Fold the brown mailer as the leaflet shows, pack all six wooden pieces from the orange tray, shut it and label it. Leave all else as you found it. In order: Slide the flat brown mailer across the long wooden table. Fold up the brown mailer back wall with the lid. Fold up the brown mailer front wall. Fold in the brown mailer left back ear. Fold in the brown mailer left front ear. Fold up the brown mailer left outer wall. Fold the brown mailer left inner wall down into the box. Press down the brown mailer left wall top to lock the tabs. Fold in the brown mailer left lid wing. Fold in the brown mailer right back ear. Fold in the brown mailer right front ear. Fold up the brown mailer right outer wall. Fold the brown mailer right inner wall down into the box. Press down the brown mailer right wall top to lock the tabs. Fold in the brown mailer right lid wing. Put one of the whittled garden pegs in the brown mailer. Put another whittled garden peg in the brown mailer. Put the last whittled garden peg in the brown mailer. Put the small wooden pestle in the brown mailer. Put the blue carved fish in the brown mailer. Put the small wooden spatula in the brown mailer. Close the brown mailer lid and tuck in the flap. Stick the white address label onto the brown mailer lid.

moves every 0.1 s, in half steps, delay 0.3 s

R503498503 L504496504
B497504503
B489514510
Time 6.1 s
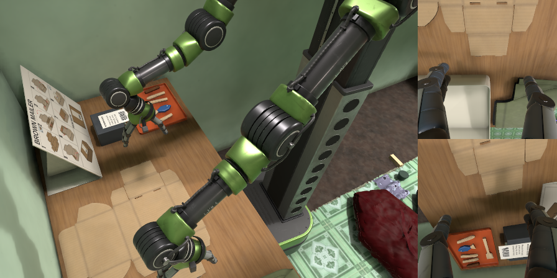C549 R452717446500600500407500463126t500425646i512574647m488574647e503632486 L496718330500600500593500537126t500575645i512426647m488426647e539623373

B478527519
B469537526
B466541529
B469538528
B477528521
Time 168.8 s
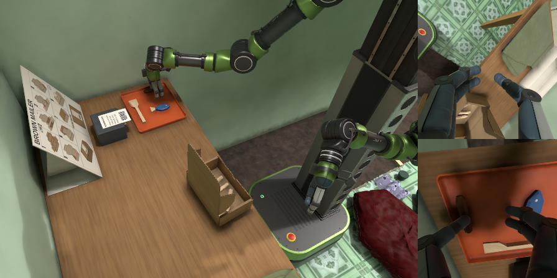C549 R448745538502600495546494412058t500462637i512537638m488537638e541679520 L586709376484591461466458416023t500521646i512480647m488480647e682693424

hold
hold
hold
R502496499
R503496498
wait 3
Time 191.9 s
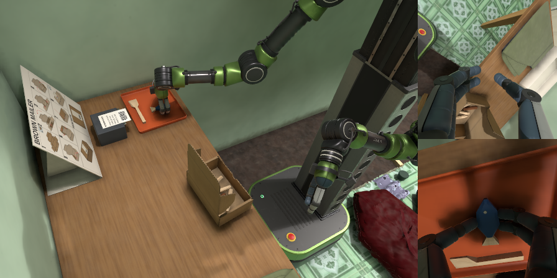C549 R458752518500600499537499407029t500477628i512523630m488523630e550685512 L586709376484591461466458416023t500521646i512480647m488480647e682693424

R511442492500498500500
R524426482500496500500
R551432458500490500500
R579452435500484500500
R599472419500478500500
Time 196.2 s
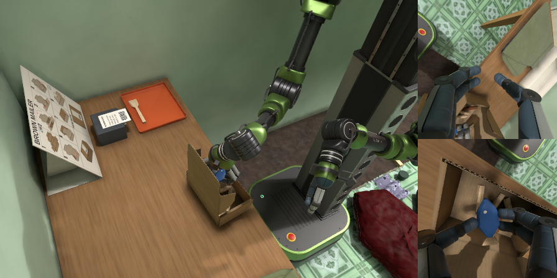C549 R517737414501600500589499454029t500477628i512523630m488523630e576688480 L586709376484591461466458416023t500521646i512480647m488480647e682693424

R501530502
R501516502
hold
hold
hold
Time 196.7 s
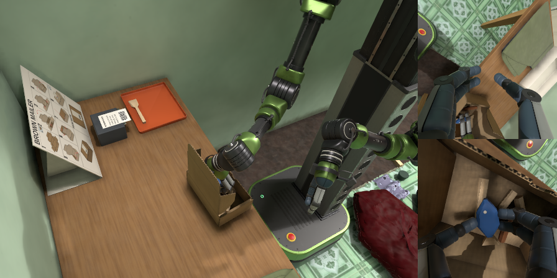C549 R516747413501600499589498454029t500477628i512523630m488523630e575688480 L586709376484591461466458416023t500521646i512480647m488480647e682693424

hold
R501500502
R501504502
R501508502
R501510502501502502500
R501510502
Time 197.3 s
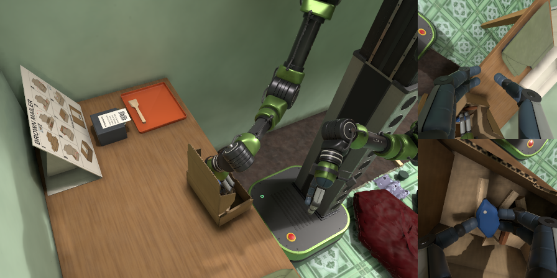C549 R516748413501600499589499454029t500477628i512523630m488523630e575688480 L586709376484591461466458416023t500521646i512480647m488480647e682693424

R503510500
R501498502500500500500
hold
Rt500505498i500498501
hold
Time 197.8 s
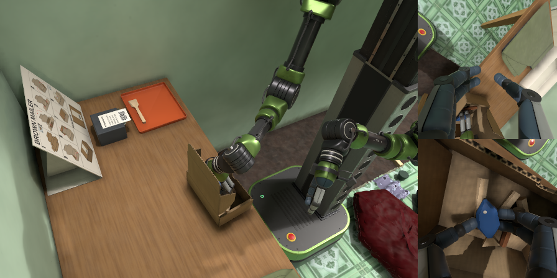C549 R516749413500600500589499453029t500477628i512523629m488523630e575688479 L586709376484591461466458416023t500521646i512480647m488480647e682693424

hold
hold
Rt500503499m500497499
Rt500501500i500499500m500499500
Rt500499500i500501500m500501500
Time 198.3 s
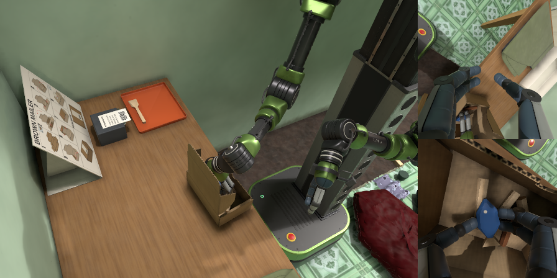C549 R516748413501600500589499454029t500477627i512523631m488523630e575688479 L586709376484591461466458416023t500521646i512480647m488480647e682693424

Rt500498500i500502500m500502500
Rt500497500i500504500m500503500
Rt500496500i500505500m500504500
Rt500495501i500506500m500504500
Ri500506500
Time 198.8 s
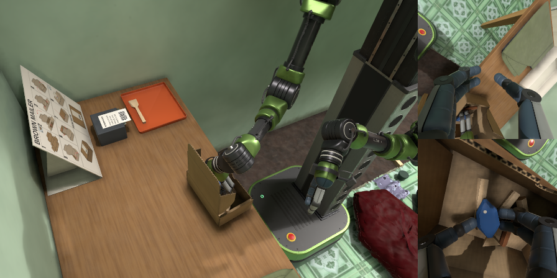C549 R516748413501600500589499454033t500475628i512525630m488525630e575688479 L586709376484591461466458416023t500521646i512480647m488480647e682693424

Rt500497501i500506501m500502500
hold
hold
Ri500499500
hold
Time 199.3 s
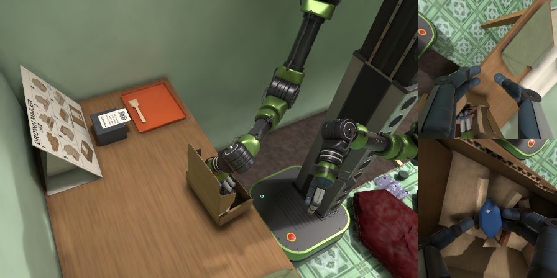C549 R516749413501600500589499454044t500470629i512532630m488530631e575688479 L586709376484591461466458416023t500521646i512480647m488480647e682693424

hold
R501498502i500499500
R502488503i500499500
R502472503i500499500
R505440504
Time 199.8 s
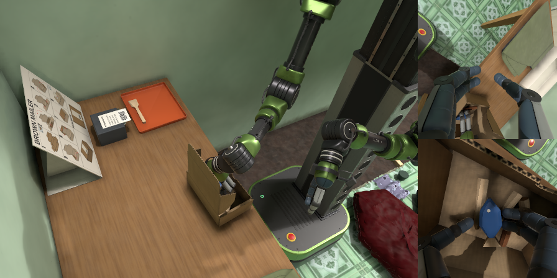C549 R516749413501600500589499454044t500469629i512531631m488530631e575688479 L586709376484591461466458416023t500521646i512480647m488480647e682693424

R512414509
R538410531497504500500
R563424555493510500500
R560452578480528503500
R538472589465546506500
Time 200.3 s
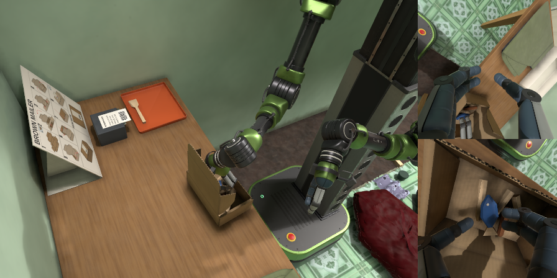C549 R517737415500600499588499453044t500469629i512530631m488530631e577689481 L586709376484591461466458416023t500521646i512480647m488480647e682693424

R514488594453560507500
R502494593449568508500
R499498590449570508500
R499498590450570507500
R501498589450570507500
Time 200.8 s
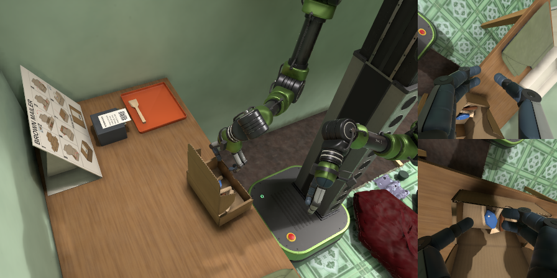C549 R525731430493597477571489431044t500469629i512530631m488530631e587697501 L586709376484591461466458416023t500521646i512480647m488480647e682693424

R500498587452572506500
R501498586452572506500
R500498584454574504500
R498498581454574504500
R493498578454574504500
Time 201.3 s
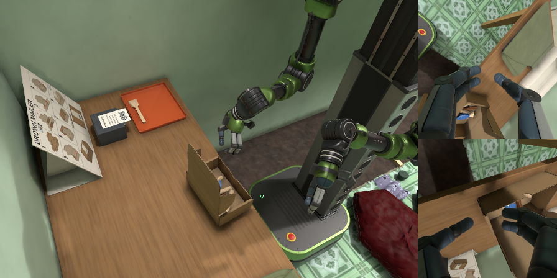C549 R524730447470583454532463413044t500469629i512530631m488530631e601699521 L586709376484591461466458416023t500521646i512480647m488480647e682693424

R481500571454574504500
R465502563455576503500
R449506555455576503500
R437508546457576502500
R431508541457576502500
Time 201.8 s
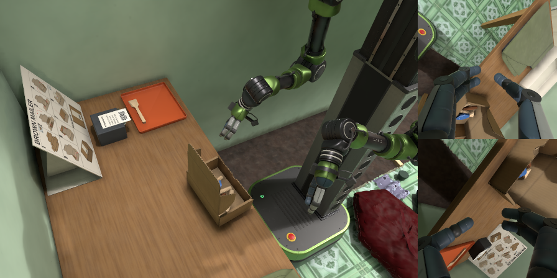C549 R521730463442566452490436424044t500469629i512530631m488530631e615696532 L586709376484591461466458416023t500521646i512480647m488480647e682693424

R427508539458576501500
R427508539457576499500
R428506541457576499500
R429506538459578498500
R429506538460578497500
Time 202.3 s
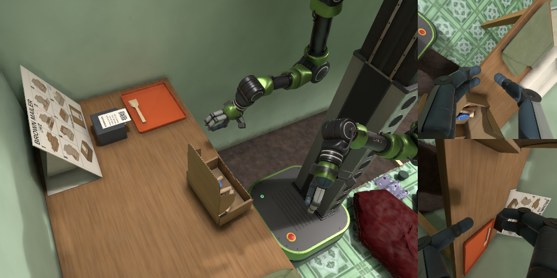C549 R507731472420553471459418461044t500469629i512530631m488530631e615696529 L586709376484591461466458416023t500521646i512480647m488480647e682693424

R427504536459578495500
R429504538458576496500
R429504538458576496500
R429504538458576494500
R427504536458576494500
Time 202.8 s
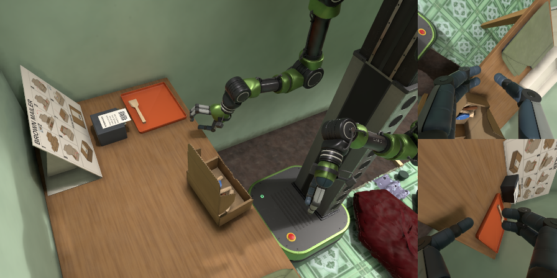C549 R492732480414551502450414512044t500469629i512530631m488530631e607698522 L586709376484591461466458416023t500521646i512480647m488480647e682693424

R427504536458576491500
R429504538458576491500
R429502538458576491500
R429500538458576491500
R427500539457576489500
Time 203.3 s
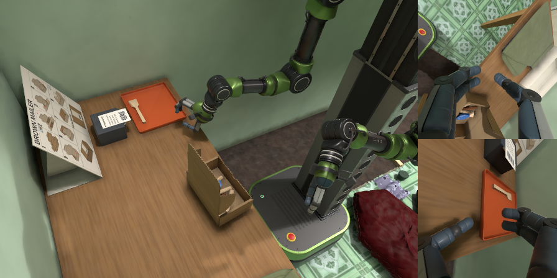C549 R477734489425559530466427559044t500469629i512530631m488530631e592698515 L586709376484591461466458416023t500521646i512480647m488480647e682693424

R427500539457576489500
R429502538456574490500
R429502538456574490500
R428502541454574489500
R428500541456574488500
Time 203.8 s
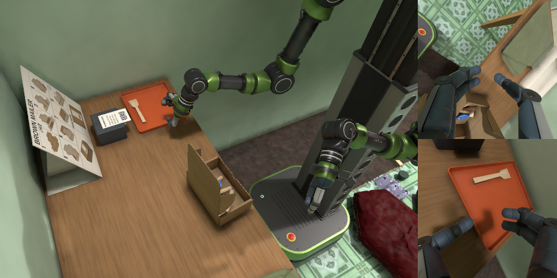C549 R463735497451575544502451587044t500469629i512530631m488530631e573695510 L586709376484591461466458416023t500521646i512480647m488480647e682693424

R428500541454574489500
R431500541454572489500
R429500542453572487500
R431500541452570488500
R429502542452570488500
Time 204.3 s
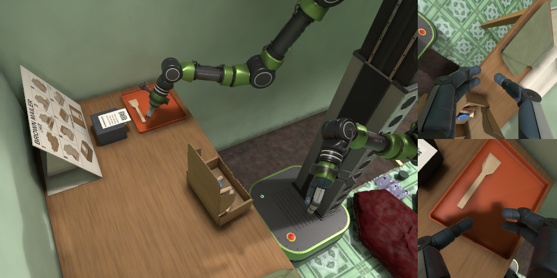C549 R449736505479591536546477586044t500469629i512530631m488530631e554688511 L586709376484591461466458416023t500521646i512480647m488480647e682693424

R432502543452572488500
R436502542454568489500
R455500530467550492500
R476498518
hold
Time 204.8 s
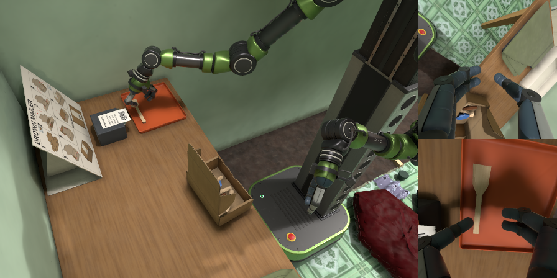C549 R435737513499600508582496558044t500469629i512530631m488530631e536676518 L586709376484591461466458416023t500521646i512480647m488480647e682693424

hold
hold
hold
hold
hold
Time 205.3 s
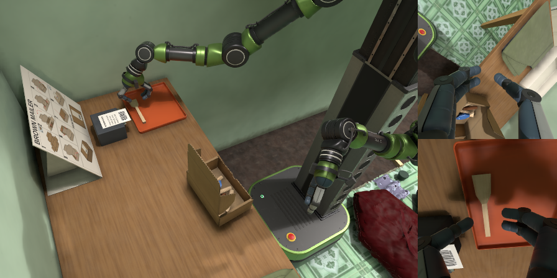C549 R432737515501600500588499548044t500469629i512530631m488530631e533672520 L586709376484591461466458416023t500521646i512480647m488480647e682693424

R503498498
R505496496
hold
hold
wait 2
R504522495t500505500i500495500m500495500
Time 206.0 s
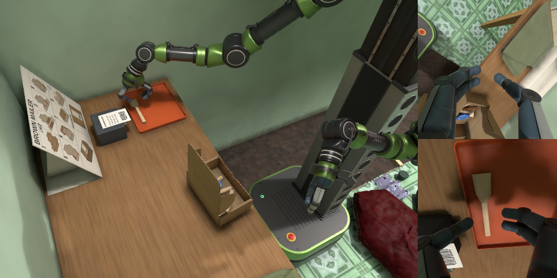C549 R432737514501600501588499548044t500469629i512530631m488530631e533673519 L586709376484591461466458416023t500521646i512480647m488480647e682693424

R506544491
R506558491498500501500i500495500m500495500
R504552492t500504500i500495500m500495500
R502540496t500500501i500499500m500499500
R502530499t500503499i500498499m500498499
R503524500t500502500i500498500m500498500
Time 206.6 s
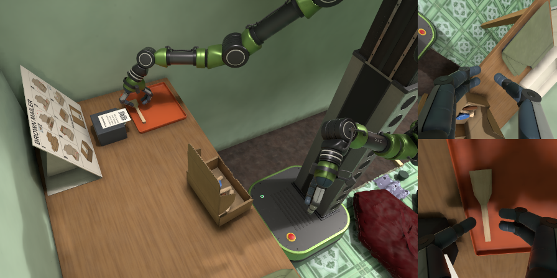C549 R432745513501600500588499548033t500475629i512525630m488524630e532672519 L586709376484591461466458416023t500521646i512480647m488480647e682693424

R503522500t500502499i500499500m500499500
R507520502t500503499i500497500m500497500
R510516503t500501500i500499500m500499500
Rt500502500i500498500m500498500
R507504502t500499501i500500501m500500501
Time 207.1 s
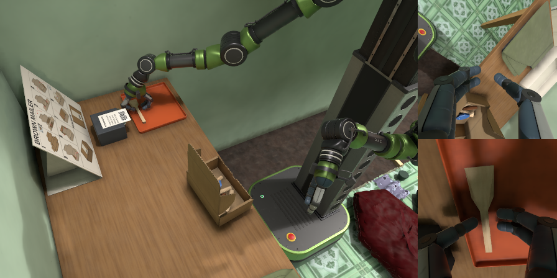C549 R432751513501600500588499548028t500477629i512522630m488522630e530670519 L586709376484591461466458416023t500521646i512480647m488480647e682693424

hold
Rm500501500
Rt500499502
hold
Rt500504501i500495500m500495500
hold
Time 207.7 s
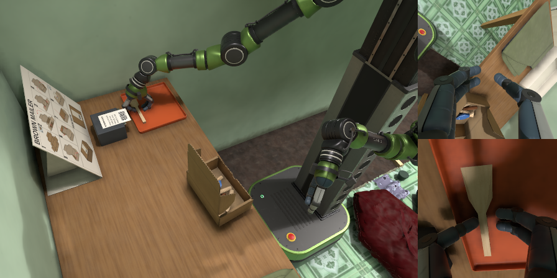C549 R433752513500600500588500548026t500478629i512521631m488521630e531671519 L586709376484591461466458416023t500521646i512480647m488480647e682693424

Rt500504500i500495499m500495500
Rt500504501i500495500m500495500
Rt500504501i500495500m500495500
Rt500504501i500495500m500495500
Rt500504501i500495500m500495500
Rt500500501i500499500m500499500
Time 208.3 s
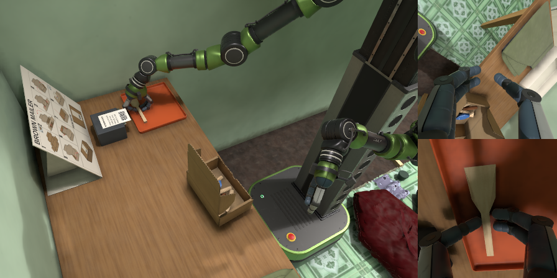C549 R433752514500600500588500548013t500484629i512514631m488514631e531671519 L586709376484591461466458416023t500521646i512480647m488480647e682693424

Rt500501499i500499499m500499499
Rt500503498i500497498m500497498
Rt500505497i500496497m500496497
hold
hold
hold
